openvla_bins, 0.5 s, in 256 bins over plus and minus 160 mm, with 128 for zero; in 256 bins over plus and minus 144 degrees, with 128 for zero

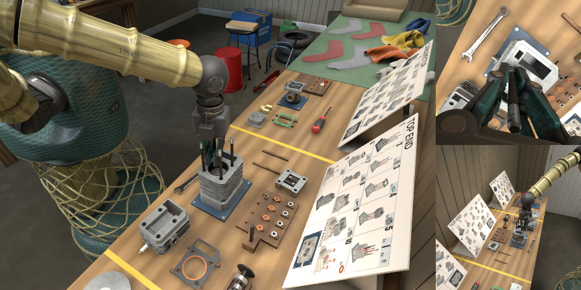R -11 28 730, 4 75 66, 97 14 -22, 10. Base. Camera 655, -4 -75 -66

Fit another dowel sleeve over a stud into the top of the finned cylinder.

128 130 129 128 128 128 39 128 128 128
